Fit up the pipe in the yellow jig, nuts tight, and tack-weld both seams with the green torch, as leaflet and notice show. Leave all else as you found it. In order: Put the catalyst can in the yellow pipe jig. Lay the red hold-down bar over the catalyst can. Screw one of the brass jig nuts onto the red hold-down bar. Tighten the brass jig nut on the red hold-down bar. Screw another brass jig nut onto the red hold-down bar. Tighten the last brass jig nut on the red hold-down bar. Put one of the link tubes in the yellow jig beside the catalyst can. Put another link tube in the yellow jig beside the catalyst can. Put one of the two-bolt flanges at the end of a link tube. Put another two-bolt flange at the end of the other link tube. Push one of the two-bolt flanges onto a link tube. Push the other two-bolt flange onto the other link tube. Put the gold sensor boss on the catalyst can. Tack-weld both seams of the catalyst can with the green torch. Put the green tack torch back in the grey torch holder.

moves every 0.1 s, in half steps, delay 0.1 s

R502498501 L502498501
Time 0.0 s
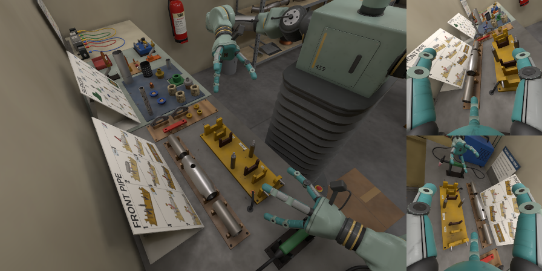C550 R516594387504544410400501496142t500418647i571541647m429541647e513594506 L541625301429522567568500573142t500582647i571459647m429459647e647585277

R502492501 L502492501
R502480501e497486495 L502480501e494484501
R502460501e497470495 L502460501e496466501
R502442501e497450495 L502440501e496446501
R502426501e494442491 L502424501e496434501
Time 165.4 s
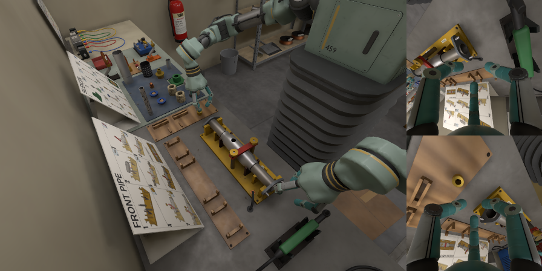C550 R488649418512598482571479433032t500475646i521512646m479512645e520595489 L553629302474595519548530418047t500531647i527484646m473484647e636565262

R493530529523476519500t500499500e501526479 L536532398451494494500
L524560430460494496500
L513556464472496497500
hold
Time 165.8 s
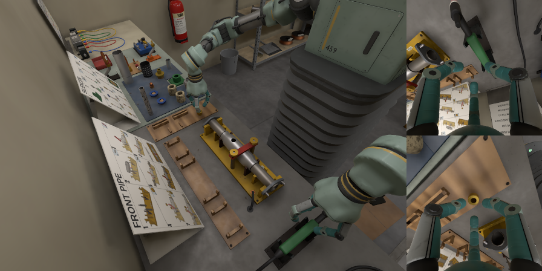C550 R486656425501600499583499444037t500474647i522513647m477513647e521598488 L558631285476597493552507415046t500531647i527484646m473484647e640563262

hold
L504504499
L504502499498500500500
hold
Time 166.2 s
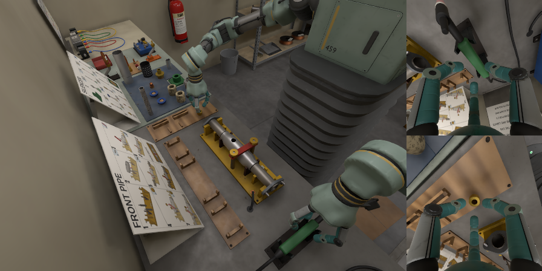C550 R485656425500600500583500445037t500474647i522513647m477513647e521598488 L558635283477596486553501415046t500531647i527484646m473484647e638565262

hold
R502498500
hold
hold
hold
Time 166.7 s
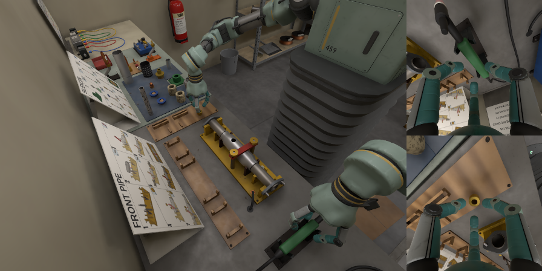C550 R485656425500600500583500445037t500474647i522513647m477513647e521598488 L558635283477596486553500415046t500531647i527484646m473484647e638565262

R504516499
R504534501502502501500
R504548501
R504548501
R504534499
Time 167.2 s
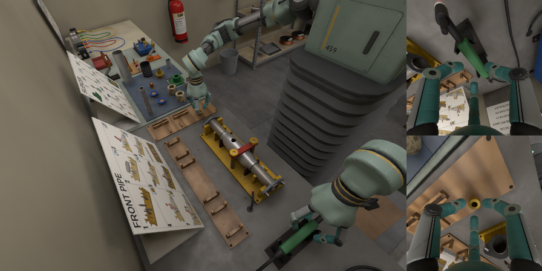C550 R485660425500600500583500444037t500474647i522513647m477513647e522600487 L558635283477596486553500415046t500531647i527484646m473484647e638565262

hold
hold
Rt500504500i496498500m504498500
Rt500505500i495497500m505497500
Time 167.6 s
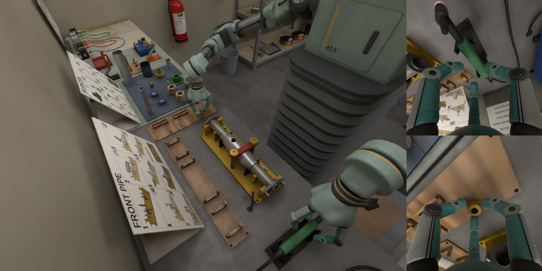C550 R485664425500600501583501444037t500474647i522513647m477513647e523603486 L558635283477596486553500415046t500531647i527484646m473484647e638565262

Rt500505500m505497500
Ri498499500
Rt500506498i492496497m508496497
Rt500511496i486492493m514492493
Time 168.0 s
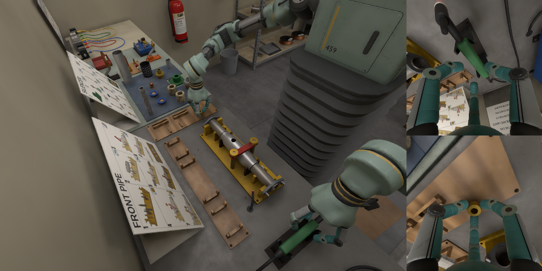C550 R486664425500600501583501444026t500479647i518510647m482511647e523603486 L558635283477596486553500415046t500531647i527484646m473484647e638565262

Ri486492493
Ri488493494
Rt500507497i489493495m511494495
Ri491494495m510495495
